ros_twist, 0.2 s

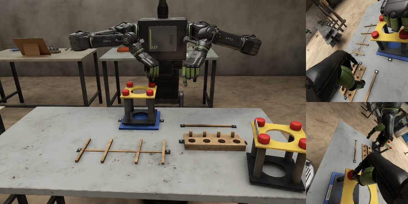R 380 -45 1001, 1 0 -100, 31 95 1, 0, tips 13 38 124, 19 47 124, 7 44 70, -10 41 63, -21 39 57. L 469 137 1021, 0 0 -100, -79 62 0, 36, tips 15 -12 124, 15 -82 125, 7 -44 74, -10 -40 66, -21 -39 59. Base. Camera 1504 54 1359, -92 -8 -39, -7 100 -3

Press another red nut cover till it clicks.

right_twist: {linear: {x: -0.001, y: -0.002, z: -0.001}, angular: {x: 0.00, y: 0.00, z: 0.00}}
right_gripper: {position: 0.000}
right_thumb: {thumb_x: 0.003, thumb_y: 0.013, thumb_z: -0.005}
right_index: {index_x: 0.003, index_y: -0.012, index_z: -0.006}
right_middle: {middle_x: 0.000, middle_y: -0.001, middle_z: -0.007}
right_ring: {ring_x: 0.000, ring_y: 0.000, ring_z: -0.007}
right_little: {little_x: -0.001, little_y: 0.000, little_z: -0.005}
left_twist: {linear: {x: -0.004, y: -0.002, z: 0.002}, angular: {x: 0.00, y: 0.00, z: 0.00}}
left_gripper: {position: 0.036}
left_thumb: {thumb_x: 0.000, thumb_y: 0.000, thumb_z: 0.000}
left_index: {index_x: 0.000, index_y: 0.000, index_z: 0.000}
left_middle: {middle_x: 0.000, middle_y: 0.000, middle_z: 0.000}
left_ring: {ring_x: 0.000, ring_y: 0.000, ring_z: 0.000}
left_little: {little_x: 0.000, little_y: 0.000, little_z: 0.000}
cmd_vel: {linear: {x: 0.000, y: 0.000}, angular: {z: 0.00}}
